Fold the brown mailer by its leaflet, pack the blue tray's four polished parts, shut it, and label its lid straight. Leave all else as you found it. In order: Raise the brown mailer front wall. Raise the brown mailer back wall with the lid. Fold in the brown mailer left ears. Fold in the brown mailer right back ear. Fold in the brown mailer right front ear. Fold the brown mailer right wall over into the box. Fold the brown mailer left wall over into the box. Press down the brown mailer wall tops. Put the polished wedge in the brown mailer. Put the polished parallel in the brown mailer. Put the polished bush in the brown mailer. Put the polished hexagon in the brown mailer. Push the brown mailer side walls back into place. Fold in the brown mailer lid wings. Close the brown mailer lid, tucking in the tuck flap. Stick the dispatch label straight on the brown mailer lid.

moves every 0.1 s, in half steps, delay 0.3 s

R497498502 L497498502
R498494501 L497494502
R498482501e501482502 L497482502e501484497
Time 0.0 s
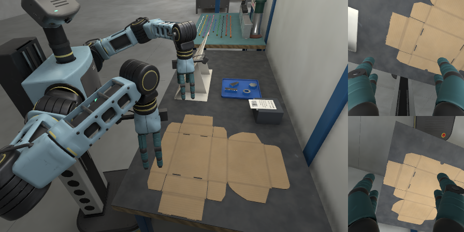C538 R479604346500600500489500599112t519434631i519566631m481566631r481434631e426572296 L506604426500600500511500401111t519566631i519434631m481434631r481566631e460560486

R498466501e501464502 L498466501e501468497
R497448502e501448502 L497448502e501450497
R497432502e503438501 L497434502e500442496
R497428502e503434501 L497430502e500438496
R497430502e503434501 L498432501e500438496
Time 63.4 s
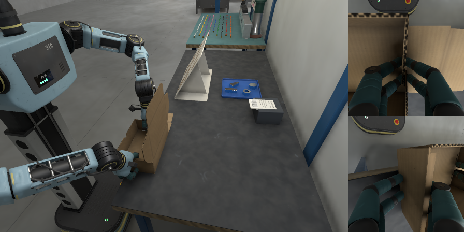C538 R451653365511586549520449584007t519489628i519511628m481512629r481490628e385580298 L465655422502600500521500598000t518503630i519489631m481494630r481507630e445580493

Rt500514494i500474484m500474485r500525486
Rt500514493i500473482m500473483r500526485
R497496504
Rt500516492i500471480m500472481r500527483
Ri500470480m500471481r500528482
R497496502t500517492i500469479m500470480r500529482
Ri500468478m500469479r500530481
Rt500518491i500467477m500468478r500531480
Ri500467476m500467477r500531479
hold
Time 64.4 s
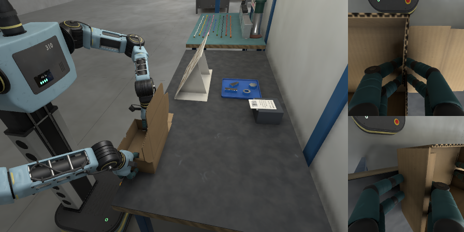C538 R451653366511586549520450584006t519489627i519511629m481512629r481490627e385580298 L465655422502600500521500598000t518503630i519489631m481494630r481507630e445580493

R497500504494498501500
R498502508475498505500
R499504510457498510500 Li499520491
R499506510445500512500
R501508511439500514500e583490550
R500510509434500514500t500518490m500470479
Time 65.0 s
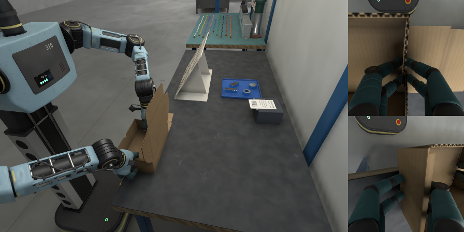C538 R451653366510589545520454586005t519489627i519510628m481511629r481490627e387579299 L465655422502600500521500598000t518503630i519489631m481494630r481507630e445580493

R502514508434500514500i500470478m500471480r500532478
R502516508434500514500t500519490i500471480m500473482r500533477
R501518506445500512500
R499516503464498509500t500521488i500473482
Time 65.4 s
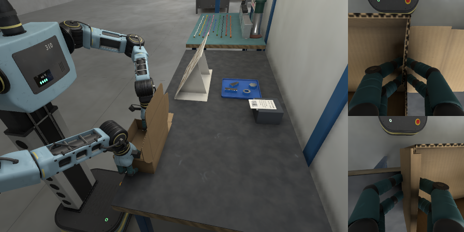C538 R451654367503599517522483596003t519489628i519508627m481509627r481489628e398578305 L465655422503600500521500598000t518503630i519490631m481494630r481507630e445580493

R500516500
hold
R499514498497500502500 Lt501488494i499520490m499515493r499485493
hold
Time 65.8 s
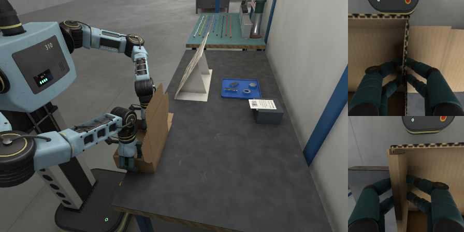C538 R451654367497599486522514597002t519487629i519505625m481506625r481488629e409578316 L465655422503600500521500598000t518503630i519490631m481494630r481507630e445580493

hold
hold
Lt500494498i500510496m500507497r500492497
R499516498 L500500500t499500500i500501500m500500499r500499500
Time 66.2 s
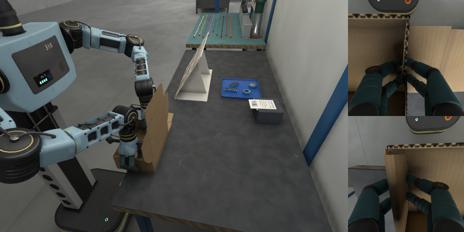C538 R451654367496598483522517596002t519487629i519505624m481506624r481488629e411578317 L465655422503600500521500598000t518503630i519490631m481494630r481507630e445580493

L498486501t500502500i500498500m500498500r500502500
R499518498 L496466505499500503500t500504500i500496500m500496500r500504500
L492430507t501513499i500490499m500490500r500511499
L491404509500500504500t501526499i500478499m500477500r500523500
L491404509t500532500i500469500m500468500r500532500
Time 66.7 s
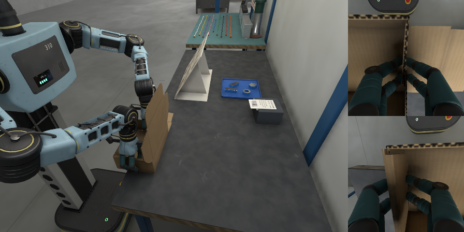C538 R451654367496598483522518596002t519487629i519505624m481505624r481487629e411578318 L465654422502600500521500598001t518505631i519487631m481491631r481509631e445580493

L492422511t500537500i500463500m500462500r500538500
L488452520499498503500t500530500i500470500m500469500r500531500e495476528
L482480538495496503500i500483500r500519500e482484549
L467498571486494503500i500493499e453488593
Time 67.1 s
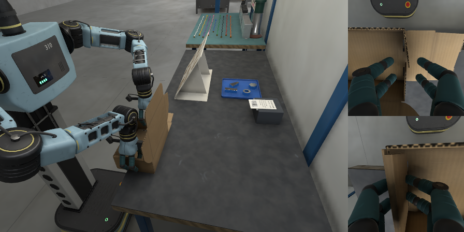C538 R451654367496598483522518596002t519487629i519505624m481505624r481487629e411578318 L464641424501600499521500598052t519533631i519465632m481468631r481533631e445575497

L454510606480492505500e421486629
L441516632473490506500
L434520647469490506500
L429522652469488506500
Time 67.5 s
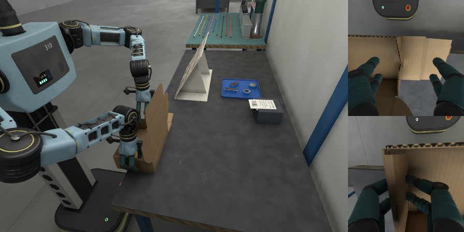C538 R451654367496598483522518596002t519487629i519505624m481505624r481487629e411578318 L460637430500600495519505598099t519557631i519442632m481443631r481557631e443572504

Ri500476484 L431530651466488505500
L439556633463486507500
L450590611459486505500
L467624580456484504500
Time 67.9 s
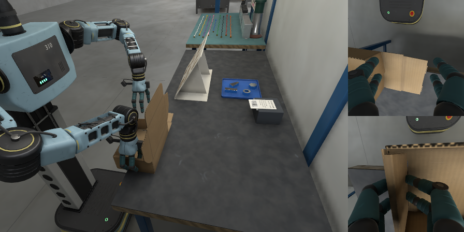C538 R451654367496598482522518596002t519486629i519505624m481505624r481487629e411578318 L450640453498598479513521597099t519558631i519442631m481442631r481558631e423568528

L481646556457482501500
L490654540459482500500
L501648530463482500500
L526612518476486498500
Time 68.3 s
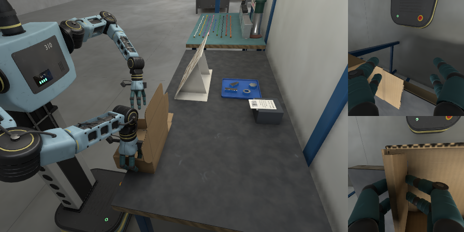C538 R451654367496598482522518596002t519486629i519505624m481505624r481487629e411578318 L442654468497590456505544590100t519558631i519442631m481442631r481558631e402561539

L553572505486490496500
L565534493
L559510487e535518480
L542482488e517498493
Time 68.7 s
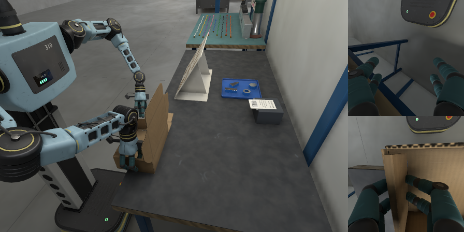C538 R451654367496598482522518596002t519486629i519505624m481505624r481487629e411578318 L443675473501580440498560580100t519558631i519442631m481442631r481558631e407569536

L525454491t500498500i500501500m500501500e503474505
L511432491502504499500t500499500r500499500e485464515
L506418485503508501500t500497500i500503500m500503500r500497500
L503412480503514501500t500494501i500508501m500508501r500492501
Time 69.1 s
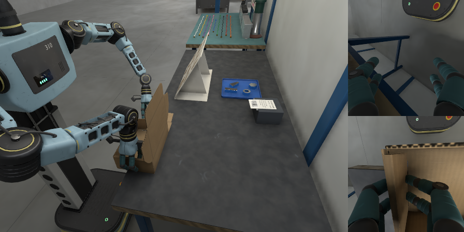C538 R451654367496598482522518596002t519486629i519505624m481505624r481487629e411578318 L452676471503579438497562579100t519558631i519442631m481442631r481558631e412573533

L503410473503516501500t500487502i500519502m500518502r500482502
L502410462503520501500t500477501i500534500m500533500r500467500
L503410452503520501500t500476499i500535497m500534497r500465497
L507416439500522500500t500481497i500528494m500526494r500471494
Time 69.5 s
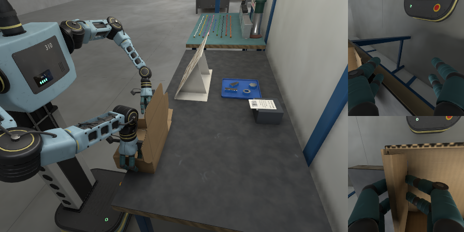C538 R451654367496598482522518596002t519486629i519504624m481505624r481487629e411578318 L453663470500580439501561580090t519553631i519447632m481448632r481553632e409567535

L516424427496522500500t500506499i500488499m500484498r500512498
L531436412488520502500t500517500i500474501m500465499r500526500
L542448399480518505500t500502501i500489502m500476502r500511502
L549460388473512506500t500505500i500489500m500475498r500511500
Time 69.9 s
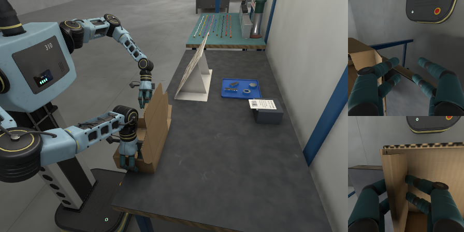C538 R451654367496598482522518596002t519486629i519504624m481505624r481487629e411578318 L453650463494580441509560580029t519528631i519482629m481484629r481518630e408564537

L548468381472508507500m500485498
L540470383473504506500m500486498
L530472387477500504500
L517482399483498503500m500496500e549520456
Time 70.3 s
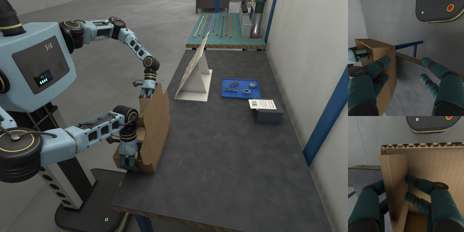C538 R451655367496598482522518596002t519486629i519504623m481504623r481487629e411578318 L459642447487573433515568572059t519538632i519462632m481455630r481538631e416567532

L502498414t500499500i500501500m500504501r500499500
L494512428502498499500i500501500m500508502
L490524437516500496500t500496500i500502500m500515502r500496500
R498516497 L489532447535500492500t500493499i500511499m500514501r500488499
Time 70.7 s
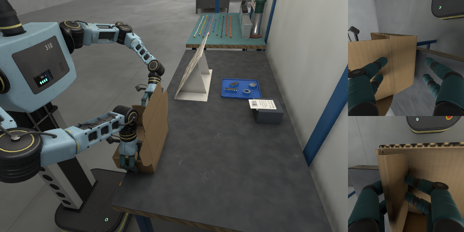C538 R451655367496598482522518596002t519486629i519504623m481504623r481486629e411578318 L464638430484565425513576563067t519542631i519458631m481446629r481542631e426572525

L490532457549500489500t500484498i500525496m500525499r500475496
L492532470557500487500t500474494i500539488m500537492r500462489
L496532481557500487500t500476493i500536487m500534490r500465488
L499528482550500488500t500505502i500489502m500493501r500506502e550470438
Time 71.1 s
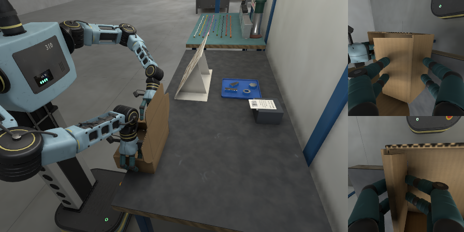C538 R452654368496598482522518596002t519486629i519504623m481504624r481486629e411578318 L462641421485571431515570570055t519537631i519465631m481460631r481536631e432573519

L499526482540500489500t500509503i500480505r500510503
L498528485530500492500t500511504i500476505m500479504r500512504
L502528495524500493500t500502502i500486503m500489502r500504503
L499522503519500496500t500495499i500509499m500509499r500492499
